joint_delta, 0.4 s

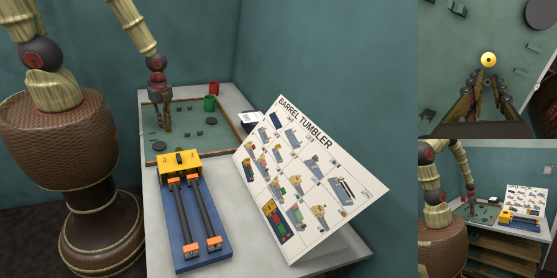R joints 1 -10 62 101 -3 25 62, 420 -10 29, 2 -3 -100, -87 -50 0, 17. Torso joints 265. Base. Camera 448 -859 604, 17 77 -62, 98 -18 4

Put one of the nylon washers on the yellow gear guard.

R498463473525479545519496 B500500500
